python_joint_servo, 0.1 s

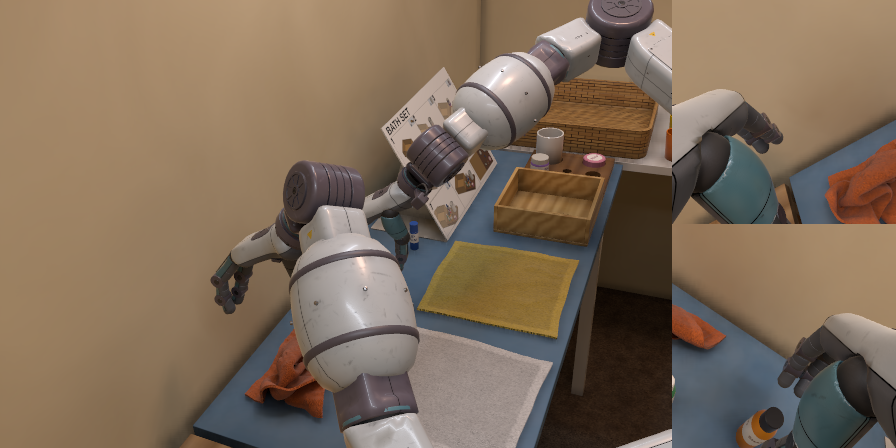R joints -25 139 56 110 70 -56 76, 795 -136 923, -1 0 -100, 100 0 -1, 59, tips 21 18 153, 30 98 154, 5 98 154. L joints 109 39 -48 101 52 -98 44, 837 185 1034, 0 0 -100, -100 0 0, 119, tips 22 14 152, 30 -130 154, 6 -130 154. Torso joints 301. Camera 343 943 1693, 38 -77 -50, -91 -40 -8
right.servo_j([-0.430, 2.432, 0.973, 1.912, 1.223, -0.978, 1.334])
right.gripper.move(0.059)
right.move_thumb(0.021, 0.018, 0.153)
right.move_index(0.030, 0.098, 0.154)
right.move_middle(0.005, 0.098, 0.154)
left.servo_j([1.898, 0.676, -0.835, 1.754, 0.906, -1.713, 0.762])
left.gripper.move(0.119)
left.move_thumb(0.022, 0.014, 0.152)
left.move_index(0.030, -0.130, 0.154)
left.move_middle(0.006, -0.130, 0.154)
torso.move(0.301)

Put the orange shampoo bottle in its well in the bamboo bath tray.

right.servo_j([-0.447, 2.437, 0.964, 1.911, 1.200, -0.967, 1.351])
right.gripper.move(0.050)
right.move_thumb(0.021, 0.023, 0.153)
right.move_index(0.030, 0.093, 0.154)
right.move_middle(0.005, 0.093, 0.154)
